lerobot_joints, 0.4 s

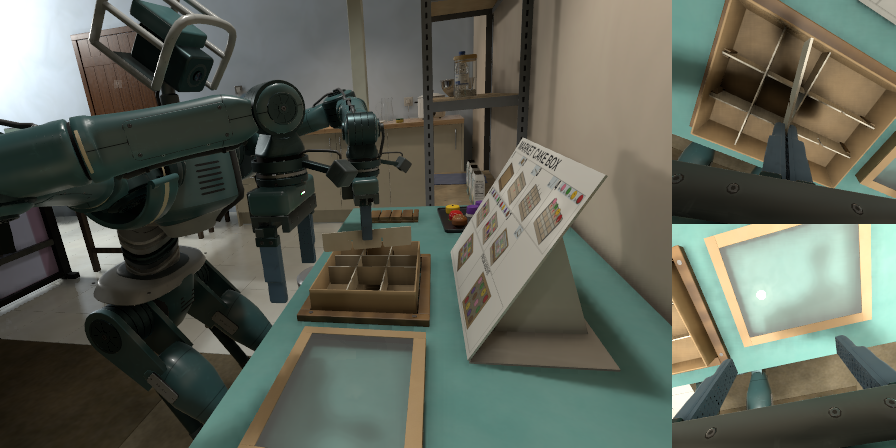R joints 120 71 -108 112 -77 96 -139, 397 -338 163, 0 0 -100, -1 -100 0, 110. L joints 104 8 -101 86 106 -82 89, 444 -33 111, -1 -1 -100, 24 -97 0, 1. Torso joints 265. Base. Camera 579 -797 373, -24 93 -29, 97 22 -9
{"right_j1.pos": 119.9, "right_j2.pos": 70.8, "right_j3.pos": -107.8, "right_j4.pos": 111.9, "right_j5.pos": -77.3, "right_j6.pos": 96.2, "right_j7.pos": -139.3, "right_grip.pos": 100, "left_j1.pos": 104.4, "left_j2.pos": 7.9, "left_j3.pos": -100.9, "left_j4.pos": 85.5, "left_j5.pos": 105.6, "left_j6.pos": -82.3, "left_j7.pos": 88.9, "left_grip.pos": 1, "t1.pos": 264.5, "forward.pos": 0.0, "left.pos": 0.0, "turn_left.pos": 0.0}

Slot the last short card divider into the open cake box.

{"right_j1.pos": 119.9, "right_j2.pos": 70.8, "right_j3.pos": -107.7, "right_j4.pos": 111.9, "right_j5.pos": -77.2, "right_j6.pos": 96.2, "right_j7.pos": -139.3, "right_grip.pos": 100, "left_j1.pos": 101.6, "left_j2.pos": -6.4, "left_j3.pos": -100.2, "left_j4.pos": 69.6, "left_j5.pos": 105.2, "left_j6.pos": -83.2, "left_j7.pos": 74.6, "left_grip.pos": 0, "t1.pos": 264.4, "forward.pos": -0.1, "left.pos": 0.0, "turn_left.pos": 0.0}
